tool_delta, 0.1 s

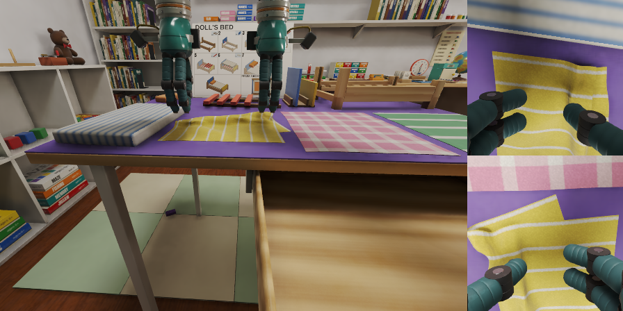R 72 80 432, 1 100 0, -6 1 -100, 31, tips 0 -24 146, 12 24 147, -12 23 147. L -106 78 418, 0 100 0, 4 0 100, 31, tips 0 24 145, 12 -23 146, -12 -23 146. Base. Head 3 26. Camera 921, 0 43 90, 100 0 0

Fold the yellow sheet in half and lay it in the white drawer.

R500527504499500500499t500500500i500500500m500500500 L505484503501500500499t500500500m500500500 B500500500 E499500
